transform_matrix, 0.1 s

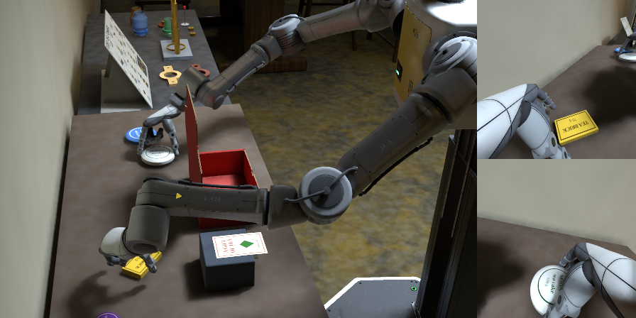R 774 -204 27, 0 40 -91, 100 -3 -1, 64, tips 10 -4 134, 16 105 136, 6 47 72, -11 44 64. L 784 307 47, -16 -36 -92, -91 42 0, 59, tips 10 0 134, 16 -103 136, 7 -47 80, -11 -43 72. Base. Camera 585 1376 948, -3 -86 -51, -100 3 1
right matrix: 0.037 0.999 0.002 0.774 0.914 -0.034 0.404 -0.204 0.404 -0.013 -0.915 0.027; gripper: 0.064; thumb: 0.010 -0.004 0.134; index: 0.016 0.105 0.136; middle: 0.006 0.047 0.072; ring: -0.011 0.044 0.064
left matrix: -0.384 -0.908 -0.164 0.784 -0.836 0.418 -0.356 0.307 0.393 0.000 -0.920 0.047; gripper: 0.059; thumb: 0.010 0.000 0.134; index: 0.016 -0.103 0.136; middle: 0.007 -0.047 0.080; ring: -0.011 -0.043 0.072
base: 0.000 0.000 0.000

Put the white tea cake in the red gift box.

right matrix: 0.081 0.997 0.020 0.750 0.912 -0.082 0.402 -0.217 0.403 -0.014 -0.915 0.052; gripper: 0.049; thumb: 0.010 0.014 0.136; index: 0.016 0.088 0.138; middle: 0.007 0.047 0.069; ring: -0.011 0.045 0.061
left matrix: -0.384 -0.909 -0.164 0.784 -0.836 0.418 -0.356 0.307 0.392 0.000 -0.920 0.048; index: 0.016 -0.102 0.136
